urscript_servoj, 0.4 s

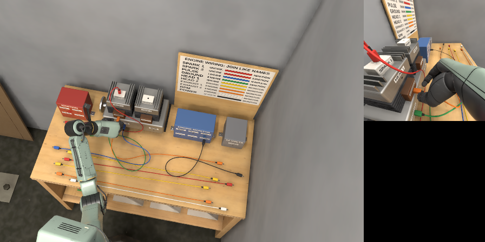R joints -34 30 90 -48 -103 118, 698 206 146, 62 9 -78, 4 -100 -9, 9, tips 19 36 149, 21 76 150, 8 52 88, -14 48 80. Torso joints 588. Base. Camera 36 -247 1746, 43 8 -90, 30 -95 6
servoj([-0.5923, 0.5200, 1.5692, -0.8348, -1.7916, 2.0620])
rq_move(235)
set_thumb([0.019, 0.036, 0.149])
set_index([0.021, 0.076, 0.150])
set_middle([0.008, 0.052, 0.088])
set_ring([-0.014, 0.048, 0.080])
set_torso([0.588])
set_base([0.000, 0.000, 0.0000])

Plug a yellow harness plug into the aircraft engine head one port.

servoj([-0.6587, 0.4083, 1.9482, -0.8169, -1.8829, 1.7682])
rq_move(234)
set_ring([-0.014, 0.049, 0.080])
set_base([0.000, 0.000, -0.0001])
